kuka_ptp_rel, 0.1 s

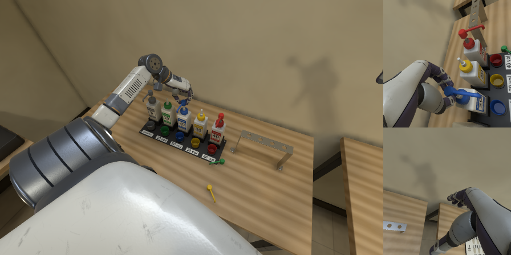R joints 104 18 -75 82 -113 94 -120, 624 -27 574, 0 0 -100, 100 0 0, 96, tips 15 -12 123, 21 106 124, 4 106 125, -13 107 122, -28 104 102. L joints 3 48 17 92 75 -78 -46, 486 474 238, 5 -2 -100, -80 60 -5, 15, tips 15 -32 124, 24 -62 125, 7 -62 125, -11 -43 57, -22 -41 52. Torso joints 849. Base. Head 44 52. Camera 103 51 773, 44 43 -79, 69 -72 0

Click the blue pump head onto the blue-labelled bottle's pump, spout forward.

R: PTP_REL {A1 -0.02, A2 -0.20, A3 -0.06, A4 -0.34, A5 -0.04, A6 -0.08, A7 -0.13}
L: PTP_REL {A1 0.13, A2 -0.27, A3 -0.34, A4 -0.67, A5 -0.14, A6 0.37, A7 -0.55}
L: GRIP(0.0)
L: SET_ring({ring_x 0.2, ring_y 0.2, ring_z -1.0})
